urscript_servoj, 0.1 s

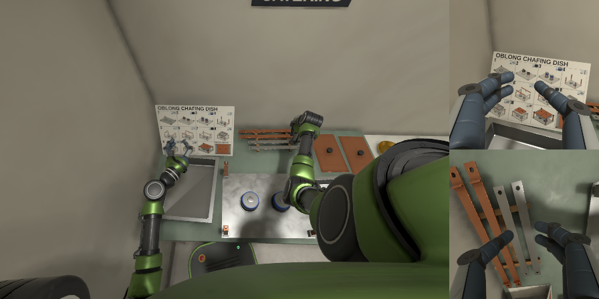R joints 34 21 76 11 -57 163, 571 -536 120, 1 0 -100, -94 35 0, 32, tips 0 -25 145, 12 24 146, -12 24 147. L joints -10 -15 112 73 -40 22, 571 66 291, 98 -15 -11, -15 -99 -1, 31, tips 0 24 145, 12 -23 146, -12 -24 146. Torso joints 739. Base. Camera 98 -19 930, 51 -13 -85, -25 -97 0
servoj([0.6017, 0.3614, 1.3197, 0.1903, -1.0006, 2.8531]) # right
rq_move(191) # right
set_thumb([0.000, -0.025, 0.145]) # right
set_index([0.012, 0.024, 0.146]) # right
set_middle([-0.012, 0.024, 0.147]) # right
servoj([-0.1795, -0.2577, 1.9622, 1.2716, -0.7047, 0.3839]) # left
rq_move(193) # left
set_thumb([0.000, 0.024, 0.145]) # left
set_index([0.012, -0.023, 0.146]) # left
set_middle([-0.012, -0.024, 0.146]) # left
set_torso([0.739])
set_base([0.000, 0.000, 0.0000])

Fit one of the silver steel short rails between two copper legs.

servoj([0.4988, 0.4121, 1.1371, 0.2163, -0.8733, 2.8114]) # right
rq_move(190) # right
set_thumb([0.000, -0.025, 0.146]) # right
set_index([0.012, 0.024, 0.147]) # right
rq_move(192) # left
set_index([0.012, -0.024, 0.146]) # left
set_middle([-0.012, -0.023, 0.146]) # left
